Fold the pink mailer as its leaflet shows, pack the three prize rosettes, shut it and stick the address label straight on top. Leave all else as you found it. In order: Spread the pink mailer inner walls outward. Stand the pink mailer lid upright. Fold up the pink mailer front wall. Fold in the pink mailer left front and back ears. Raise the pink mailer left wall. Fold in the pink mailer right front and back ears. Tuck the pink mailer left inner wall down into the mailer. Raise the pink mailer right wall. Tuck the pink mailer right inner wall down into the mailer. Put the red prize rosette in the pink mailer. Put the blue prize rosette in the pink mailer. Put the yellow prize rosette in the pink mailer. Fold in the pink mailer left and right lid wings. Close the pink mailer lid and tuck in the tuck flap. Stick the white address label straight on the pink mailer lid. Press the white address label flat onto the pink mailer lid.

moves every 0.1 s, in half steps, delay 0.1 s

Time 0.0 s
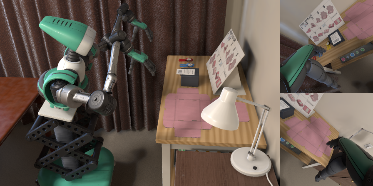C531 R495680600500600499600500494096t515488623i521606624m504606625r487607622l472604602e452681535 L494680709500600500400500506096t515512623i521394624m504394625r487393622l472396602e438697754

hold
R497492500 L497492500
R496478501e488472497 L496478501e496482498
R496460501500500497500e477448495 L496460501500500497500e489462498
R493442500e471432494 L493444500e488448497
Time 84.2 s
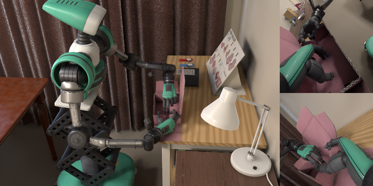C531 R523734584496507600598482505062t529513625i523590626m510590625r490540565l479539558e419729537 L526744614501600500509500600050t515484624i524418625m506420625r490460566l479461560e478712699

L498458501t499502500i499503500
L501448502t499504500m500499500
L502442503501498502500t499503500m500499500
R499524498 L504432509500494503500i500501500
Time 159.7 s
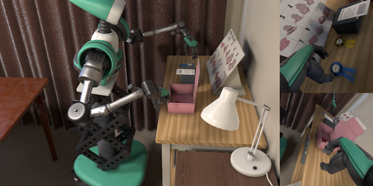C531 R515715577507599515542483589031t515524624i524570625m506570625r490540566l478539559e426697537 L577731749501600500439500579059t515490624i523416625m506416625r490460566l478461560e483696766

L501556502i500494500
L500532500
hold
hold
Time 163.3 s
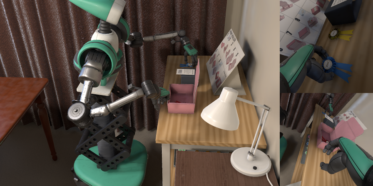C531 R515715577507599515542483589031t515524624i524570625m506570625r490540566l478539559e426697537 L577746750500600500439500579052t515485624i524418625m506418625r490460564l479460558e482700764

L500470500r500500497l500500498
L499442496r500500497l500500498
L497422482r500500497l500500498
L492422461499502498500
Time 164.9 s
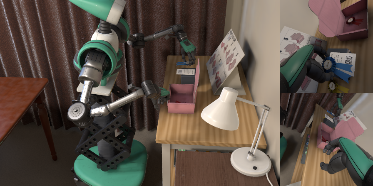C531 R515715577507599515542483589031t515524624i524570625m506570625r490540566l478539559e426697537 L565715694508600500450504587051t515485624i524419625m506419625r490458556l478458551e488701759

L478482393498508497500
L479492392499508496500
L480506394499508496500
L483518394499508496500
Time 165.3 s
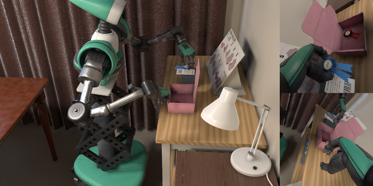C531 R515715577507599515542483589031t515524624i524570625m506570625r490540566l478539559e426697537 L560711673510599500455505589051t515485624i524419625m506419625r490458556l478458551e497704749

L485532393499508496500
L486538394499506496500
L487546403498506494500
L489556419499506496500
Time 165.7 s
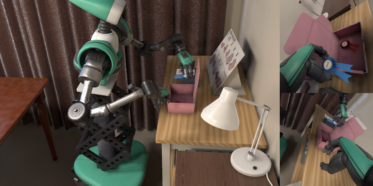C531 R515715577507599515542483589031t515524624i524570625m506570625r490540566l478539559e426697537 L557716651513599499460506591051t515485624i524419625m506419625r490458556l478458551e502708737

L492580451
L497596482499502498500
L500588500
L500564503
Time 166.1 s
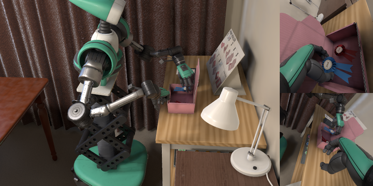C531 R515715577507599515542483589031t515524624i524570625m506570625r490540566l478539559e426697537 L555731640515599499463507593051t515485624i524419625m506419625r490458556l478458551e500713731

L500544503
L500530503
L498516501
hold
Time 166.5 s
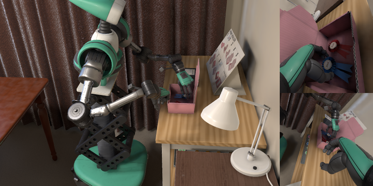C531 R515715577507599515542483589031t515524624i524570625m506570625r490540566l478539559e426697537 L555741640515599498463508593051t515485624i524419625m506419625r490458556l478458551e496716732

L500500500
hold
hold
L500502500
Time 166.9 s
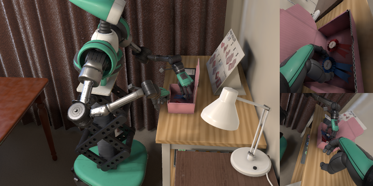C531 R515715577507599515542483589031t515524624i524570625m506570625r490540566l478539559e426697537 L555742640515599498463508593051t516485624i524419625m506419625r490458556l478458551e496716732

L500504500
L500508500
L500510500
L500510500
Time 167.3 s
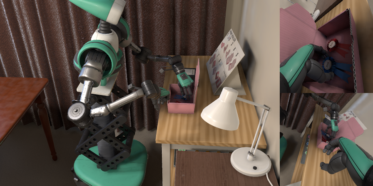C531 R515715577507599515542483589031t515524624i524570625m506570625r490540566l478539559e426697537 L555743640515599498463508593051t515485624i524419625m506418626r490458556l478458551e496716732

L500510500
L500500500
hold
hold
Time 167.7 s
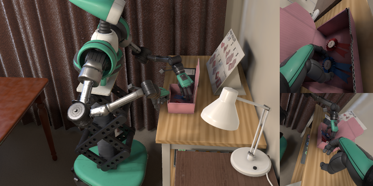C531 R515715577507599515542483589031t515524624i524570625m506570625r490540566l478539559e426697537 L555743640515599498463507593051t515485624i524419625m506418626r490458556l478458551e496716732

hold
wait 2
Lt501489499i500505500m500506499
Lt500496500i500502500m500502500
Lt500501500i500499500m500499500
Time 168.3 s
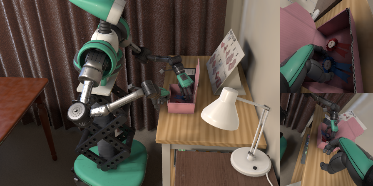C531 R515715577507599515542483589031t515524624i524570625m506570625r490540566l478539559e426697537 L555744640515599498463507593051t515485624i524419626m506418626r490458556l478458551e496716732

Lt500501500m500499500
Lt500502500i500498500m500498500
hold
hold
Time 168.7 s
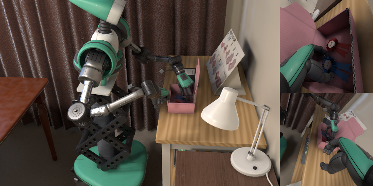C531 R515715577507599515542483589031t515524624i524570625m506570625r490540566l478539559e426697537 L555744640515599498463508593055t515487624i524417626m506416626r490458556l478458551e496716732

hold
Lt500502500i500501500m500501500
hold
L498492501
L500466500
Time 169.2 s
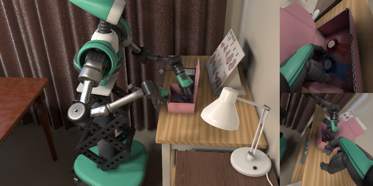C531 R515715577507599515542483589031t515524624i524570625m506570625r490540566l478539559e426697537 L555744640515599498463508593055t515487624i524417626m506416626r490458556l478458551e495716732

L500434500t500502500r500501502l500501501
L500404500t500501500m500501499
L494396509r500501506l501502505
L481410538r500501504l500500504
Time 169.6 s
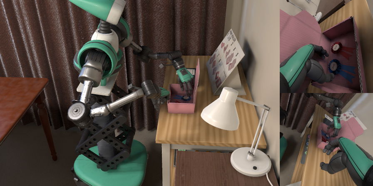C531 R515715577507599515542483589031t515524624i524570625m506570625r490540566l478539559e426697537 L555732640515599498463508592057t515489624i524417626m506417626r490459558l478459552e499714732

L466438569l500501503
L455458591r500500502l500500502
L450468602
L448472606r500500502l501500502
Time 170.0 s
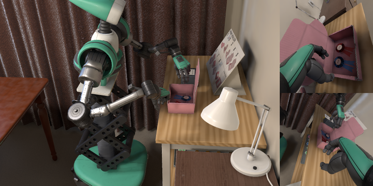C531 R515715577507599515542483589031t515524624i524570625m506570625r490540566l478539559e426697537 L550718651516599498463508592057t515489624i524417626m506417625r490460562l478460557e498710741

L448474606r500500502
L451474607r500500502
L457476605501498502500r500500502l500500501e415448588
L474484597501494502500e420452570
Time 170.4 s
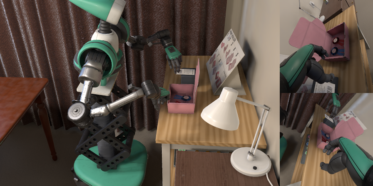C531 R515715577507599515542483589031t515524624i524570625m506570625r490540566l478539559e426697537 L540713673516599497463508592057t515489624i524417626m506417625r490459565l479461559e484703761

L498498587501490504500
L531514578500484507500
L560526573499476508500
L581534565500472510500
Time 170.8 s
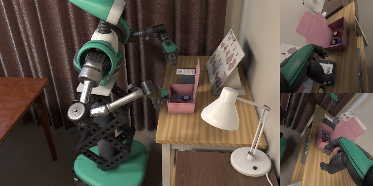C531 R514715577507599515542483589031t515524624i524570625m506570625r490540566l478539559e426698537 L539712691514599498456508590057t515489624i524417626m506417625r490460566l478461559e471696771

L593540561501470509500
L597542561500468507500
L597544561500468507500
L596544559499468508500
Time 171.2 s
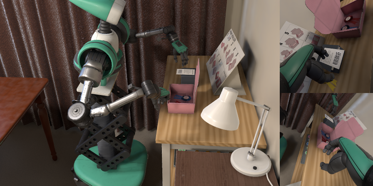C531 R515715577507599515542483589031t515524624i524570625m506570625r490540566l478539559e426698537 L556719703507600500439504579057t515489624i524417626m506417625r490460566l478461559e474697770

L593542554499468508500
L580536546499472506500
L560526536502480503500
L532514521
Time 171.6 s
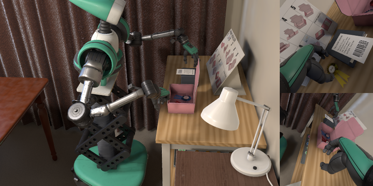C531 R515715577507599515542483589031t515524624i524570625m506570625r490540566l478539559e426697537 L574728714500600500424501564057t515489624i524417626m506417625r490460566l478461559e482700764

L510504507502496499500
hold
hold
L502534499t500501500i500499500m500499500
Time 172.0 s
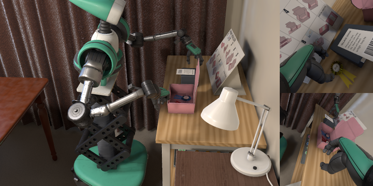C531 R515715577507599515542483589031t515524624i524570625m506570625r490540566l478539559e426697537 L578730717500600500421500561057t515489624i524417626m506417625r490460566l478461559e485700762

L502566499t500507500i500493500m500493500
L502576499498502501500t500512500i500488500m500488500
L500556500
L500530500m500495500
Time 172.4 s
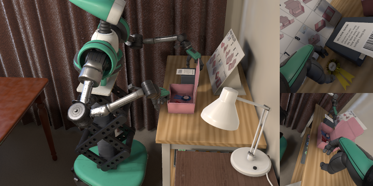C531 R515715577507599515542483589031t515524624i524570625m506570625r490540566l478539559e426697537 L579740716500600500421500561070t515495624i524410626m506410625r490460566l478461559e483703761

L497512500
hold
hold
hold
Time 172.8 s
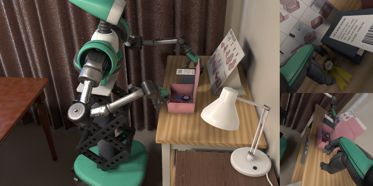C531 R515715577507599515542483589031t515524624i524570625m506570625r490540566l478539559e426697537 L578744716500600500421500561081t515501624i524405626m506405625r490460566l478461559e482704761

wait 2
L500504500
L500508500
L500512500
L500512500
L500512500
